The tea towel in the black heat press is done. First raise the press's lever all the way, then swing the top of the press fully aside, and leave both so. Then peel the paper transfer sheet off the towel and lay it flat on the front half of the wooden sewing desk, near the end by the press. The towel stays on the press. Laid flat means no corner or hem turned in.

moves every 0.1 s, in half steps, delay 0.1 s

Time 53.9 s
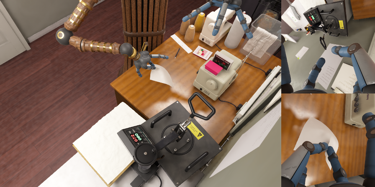C559 R524797483561578516526500403000t500486679i618500676m502504681r383500676e382740500 L585663429473567431524574562032t500526679i646500657m500474679r356500660e675639551

R486572502492500521500
R479570498493502523500
R479564497495502522500e523500474
R479558497495500522500
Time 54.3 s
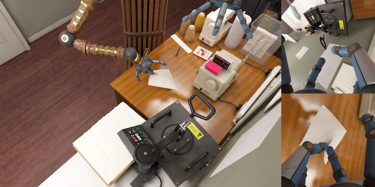C559 R521811482549586513526500404000t500486679i616500677m502504681r384500677e386741498 L585663429473567431524574562032t500526679i646500657m500474679r356500660e675639551

R479554497493500523500i499500500
R479554497494500525500
R479548497493500523500m499489494
R481542498494500520500m499487493
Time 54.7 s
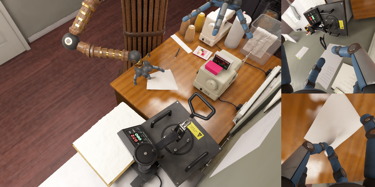C559 R516826481532594509527500404000t500486679i615500677m501504681r384500677e393742492 L585663429473567431524574562032t500526679i646500657m500474679r356500660e675639551

R481536498495500518500t500507496m499489494
R484530499496500515500t500505497i503500499m498493496r498500499
R484528499495500513500t500504498i508500496m498494497r493500497
R484528499495500513500i511500495r490500495
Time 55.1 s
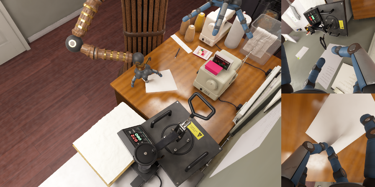C559 R512834480520598505526500404000t500486679i617500676m502504681r383500676e397743489 L585663429473567431524574562032t500526679i646500657m500474679r356500660e675639551

R483528497495500513500i510500495r490500495e521498484
R486526498497500512500i507500496r493500496
R491516500i505500497r495500497
R495504502499500503500
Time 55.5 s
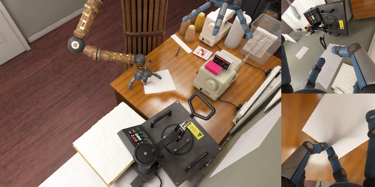C559 R509840479511599503527500404000t500486679i627500671m501505681r372500671e401743487 L585663429473567431524574562032t500526679i646500657m500474679r356500660e675639551

R496498502
hold
Rr499500499
hold
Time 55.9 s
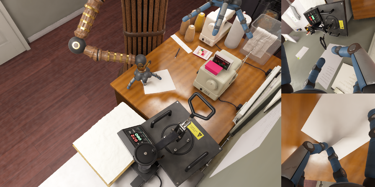C559 R508840479510599502527499404000t500486679i630500670m501505681r370500669e401743487 L585663429473567431524574562032t500526679i646500657m500474679r356500660e675639551

R498500501
R498502501
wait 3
Rt500503498i502500498m499496498r498500499
Rt500495499i508500494m499507500r492500495
Rt500487500i513500491m499520500r489500492
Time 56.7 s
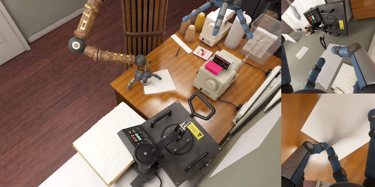C559 R508840479511599502527499404000t500486679i631500669m501505681r369500668e401744487 L585663429473567431524574562032t500526679i646500657m500474679r356500660e675639551

Rt500485500i514500490m499524500r488500491
Ri509500493m499525501r491500493
Rm499512498
Rr498500498
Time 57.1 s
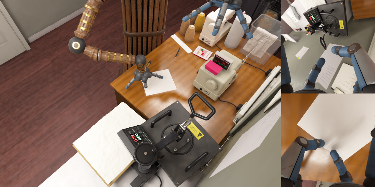C559 R508840479511599502527499404037t500471679i645500658m500528681r355500658e401744487 L585663429473567431524574562032t500526679i646500657m500474679r356500660e675639551

hold
hold
hold
R496488502
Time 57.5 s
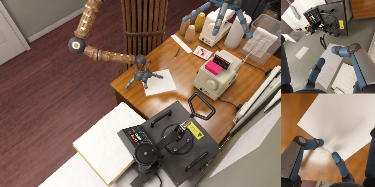C559 R508840479510599502527499404039t500471679i645500659m500529678r354500658e401744487 L585663429473567431524574562032t500526679i646500657m500474679r356500660e675639551

R496472500
R495450498
R493426494501500497500
R488408492504500489500e461460496
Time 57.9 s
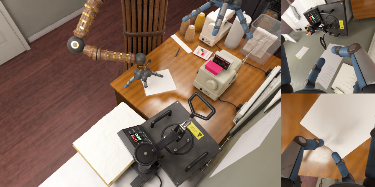C559 R508832478511599502527499404039t500471679i645500659m500529678r354500657e398740486 L585663429473567431524574562032t500526679i646500657m500474679r356500660e675639551

R483400486505500482500e441454509
R476400482506500475500e427456527
R470400478510500469500
R468404473509500467500
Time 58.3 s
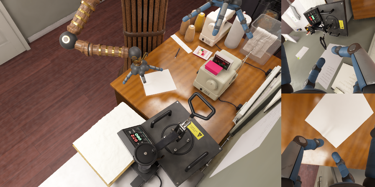C559 R505811475525597506526499404039t500471679i645500659m500529678r354500657e382730491 L585663429473567431524574562032t500526679i646500657m500474679r356500660e675639551

R467410471509500467500
R471426474507500473500
R477446479506500480500
R485468487505500487500
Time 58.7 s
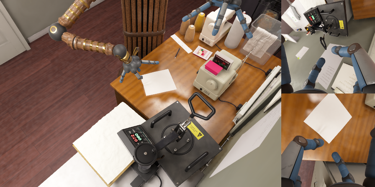C559 R499793469545589512526499404039t500471679i645500659m500529678r354500657e370726501 L585663429473567431524574562032t500526679i646500657m500474679r356500660e675639551

hold
hold
hold
hold
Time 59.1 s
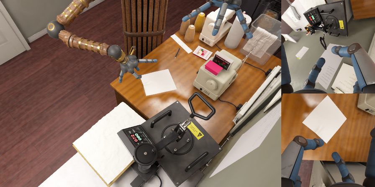C559 R498790468548587514526500404039t500471679i645500659m500529678r354500657e369726503 L585663429473567431524574562032t500526679i646500657m500474679r356500660e675639551

R499498503
hold
hold
hold
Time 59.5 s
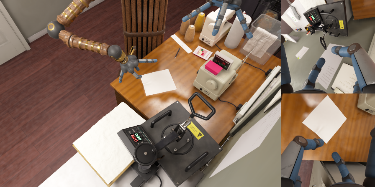C559 R498790468548587513526500404039t500471679i645500659m500529678r354500657e369726503 L585663429473567431524574562032t500526679i646500657m500474679r356500660e675639551

hold
hold
hold
hold
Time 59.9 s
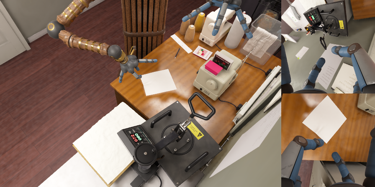C559 R498790468548587513526500404039t500471679i645500659m500529678r354500657e369726503 L585663429473567431524574562032t500526679i646500657m500474679r356500660e675639551

done
